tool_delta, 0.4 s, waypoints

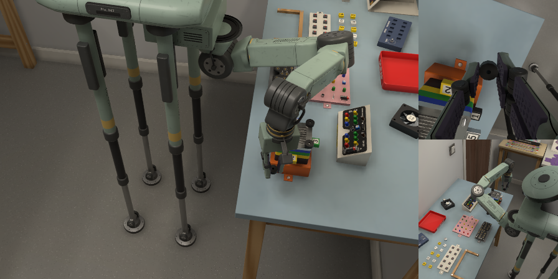R 158 915 677, 1 100 1, -99 1 -12, 22. Base. Camera 1025, 0 77 64, 100 0 0

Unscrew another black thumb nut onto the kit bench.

R512507580500501554494 B500500500
